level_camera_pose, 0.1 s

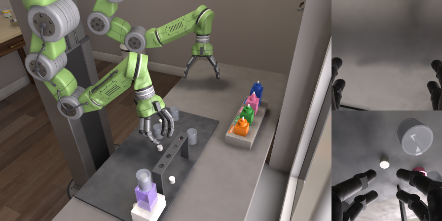R -59 632 710, 23 94 -26, 76 -1 65, 29, tips 18 -22 146, 18 22 147, -18 22 147, -18 -22 147. L 123 635 1120, -3 99 -17, 99 0 -17, 126, tips 18 74 147, 18 -74 147, -18 -74 147, -18 74 147. Base. Camera 1453, -4 59 80, 100 6 0
R485658427523594474576499565029t500500500i500500500m500500500r500500500 L531659530497599483599500483126t500500500i500500500m500500500r500500500 B500500500

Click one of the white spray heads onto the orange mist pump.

R485660427522594474576500564029t500499500
